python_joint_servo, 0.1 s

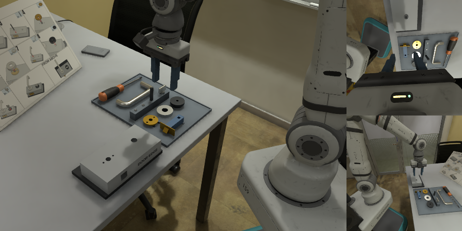R joints 48 4 121 0 55 98, 322 -290 206, 0 0 -100, 56 -83 0, 50. Torso joints 393. Base. Camera 567 418 691, -28 -73 -62, -95 32 5
arm.servo_j([0.837, 0.067, 2.110, 0.001, 0.962, 1.712])
arm.gripper.move(0.050)
torso.move(0.393)
base.move(0.000, 0.000, 0.000)

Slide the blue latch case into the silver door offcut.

arm.servo_j([0.837, 0.061, 2.101, 0.000, 0.977, 1.712])
torso.move(0.368)
